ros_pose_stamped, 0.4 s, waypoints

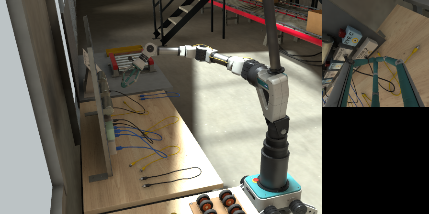R 816 -510 180, 71 21 -67, -65 -18 -74, 0, tips 0 -4 199, 6 4 200, -5 4 200. Base. Camera 1006 1560 986, -18 -88 -43, -97 23 -7
pose: {position: {x: 0.8162, y: -0.5103, z: 0.1795}, orientation: {x: -0.730, y: 0.551, z: -0.241, w: 0.325}}
gripper: {position: 0.0000}
thumb: {thumb_x: 0.0000, thumb_y: -0.0038, thumb_z: 0.1989}
index: {index_x: 0.0055, index_y: 0.0038, index_z: 0.2000}
middle: {middle_x: -0.0052, middle_y: 0.0038, middle_z: 0.2003}
base: {forward: 0.0000, left: 0.0000, turn_left: 0.000}

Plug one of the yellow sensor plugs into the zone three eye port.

pose: {position: {x: 0.8538, y: -0.5046, z: 0.0846}, orientation: {x: -0.735, y: 0.541, z: -0.243, w: 0.329}}
thumb: {thumb_x: 0.0000, thumb_y: -0.0002, thumb_z: 0.1977}
index: {index_x: -0.0004, index_y: 0.0006, index_z: 0.1977}
middle: {middle_x: 0.0018, middle_y: 0.0008, middle_z: 0.1973}
base: {forward: 0.0002, left: 0.0000, turn_left: 0.000}
